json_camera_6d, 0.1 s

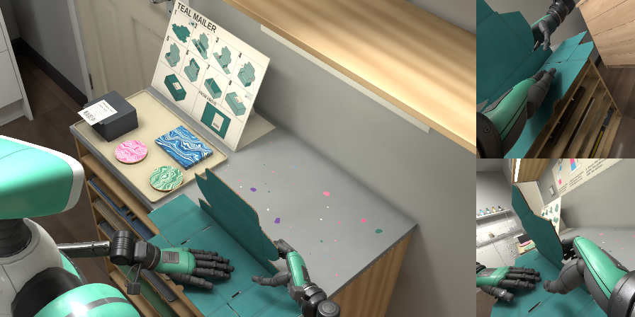R 55 247 1460, -80 2 60, 28 -87 41, 62, tips 15 8 124, 22 85 126, 4 86 125, -12 86 122, -27 88 109. L -113 318 1532, 26 67 70, -96 26 11, 30, tips 56 -104 74, 27 -144 97, 4 -154 102, -18 -145 97, -40 -121 88. Base. Camera 2083, 1 -71 -70
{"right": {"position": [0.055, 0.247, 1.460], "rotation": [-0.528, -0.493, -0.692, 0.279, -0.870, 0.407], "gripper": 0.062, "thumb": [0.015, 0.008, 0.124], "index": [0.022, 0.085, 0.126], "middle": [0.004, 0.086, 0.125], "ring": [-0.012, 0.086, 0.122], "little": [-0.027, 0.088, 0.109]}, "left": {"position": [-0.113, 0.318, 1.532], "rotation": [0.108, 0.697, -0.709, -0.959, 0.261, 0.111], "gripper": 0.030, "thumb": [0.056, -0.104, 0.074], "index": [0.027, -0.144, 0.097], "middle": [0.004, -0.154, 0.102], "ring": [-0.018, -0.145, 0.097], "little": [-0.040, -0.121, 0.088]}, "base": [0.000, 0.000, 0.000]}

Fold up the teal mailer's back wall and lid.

{"right": {"position": [0.058, 0.240, 1.461], "rotation": [-0.403, -0.602, -0.689, 0.368, -0.796, 0.480], "gripper": 0.061, "thumb": [0.015, 0.008, 0.124], "index": [0.022, 0.084, 0.126], "middle": [0.004, 0.085, 0.125], "ring": [-0.012, 0.086, 0.122], "little": [-0.027, 0.088, 0.110]}, "left": {"position": [-0.114, 0.321, 1.536], "rotation": [0.113, 0.694, -0.711, -0.966, 0.245, 0.085], "gripper": 0.014, "thumb": [0.056, -0.104, 0.074], "index": [0.027, -0.144, 0.097], "middle": [0.002, -0.146, 0.110], "ring": [-0.018, -0.145, 0.098], "little": [-0.040, -0.123, 0.085]}, "base": [0.000, 0.000, 0.000]}
